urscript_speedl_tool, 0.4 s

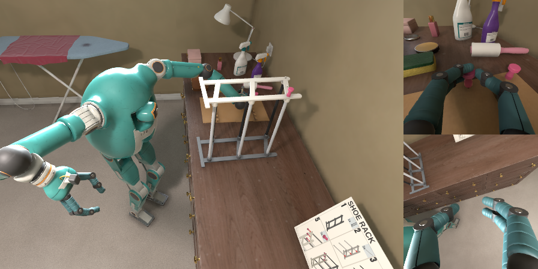R -282 657 356, 58 82 4, -11 13 -98, 42, tips 0 -30 146, 12 29 146, -12 29 146. L 331 1046 1429, 20 31 93, 98 2 -21, 8, tips 0 15 146, 12 -2 145, -12 -17 148. Base. Camera 1105, 3 72 69, 100 -4 0

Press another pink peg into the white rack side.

speedl(in_tool([0.000, 0.000, 0.000, 0.00, 0.00, 0.00]), a=5) # right
rq_move(170) # right
set_thumb([0.000, 0.000, 0.000]) # right
set_index([0.000, 0.000, 0.000]) # right
set_middle([0.000, 0.000, 0.000]) # right
speedl(in_tool([0.132, 0.085, -0.105, -0.37, 0.04, 0.23]), a=5) # left
rq_move(255) # left
set_thumb([0.000, 0.017, 0.001]) # left
set_index([0.000, 0.000, 0.000]) # left
set_middle([0.000, 0.000, 0.000]) # left
set_base([0.000, 0.000, 0.000])
